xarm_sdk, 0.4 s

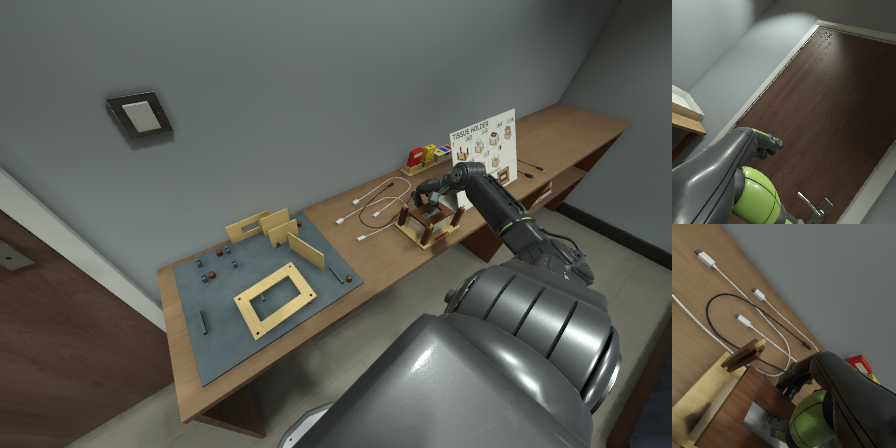R 360 -696 78, -6 -19 -98, 99 -11 -4, 24, tips 15 28 124, 24 67 125, 6 67 125, -10 43 56, -22 41 51. L 254 436 388, 90 -44 0, -42 -85 -33, 96, tips 15 12 123, 21 -106 124, 4 -106 125, -13 -107 122, -28 -104 102. Base. Head -40 45. Camera 80 -54 632, 54 -45 -71, -64 -77 0
right.set_servo_cartesian([360.5, -696.2, 77.5, -177.9, 11.2, 84.4])
right.set_gripper_position(213)
right.move_thumb(15.4, 27.5, 124.0)
right.move_index(24.0, 66.6, 125.5)
right.move_middle(6.1, 66.6, 125.1)
right.move_ring(-10.3, 42.9, 56.2)
right.move_little(-21.9, 41.5, 50.9)
left.set_servo_cartesian([253.7, 435.6, 388.5, -90.0, -70.8, -116.2])
left.set_gripper_position(850)
left.move_thumb(15.0, 12.0, 123.1)
left.move_index(21.1, -105.6, 124.2)
left.move_middle(4.0, -106.2, 125.3)
left.move_ring(-12.6, -106.9, 121.5)
left.move_little(-28.2, -104.4, 102.2)
base.move(0.0, 0.0, 0.0)
head.move(-40.0, 45.4)

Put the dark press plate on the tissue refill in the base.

right.set_servo_cartesian([360.7, -694.4, 76.3, -177.9, 11.2, 84.4])
right.set_gripper_position(82)
right.move_thumb(17.2, 43.3, 119.4)
right.move_index(22.7, 58.2, 123.4)
right.move_middle(6.3, 59.0, 122.3)
right.move_ring(-10.6, 42.4, 55.9)
right.move_little(-21.5, 41.5, 50.8)
left.set_servo_cartesian([253.7, 435.6, 388.5, -90.0, -70.9, -116.2])
base.move(-0.1, -0.1, 0.0)
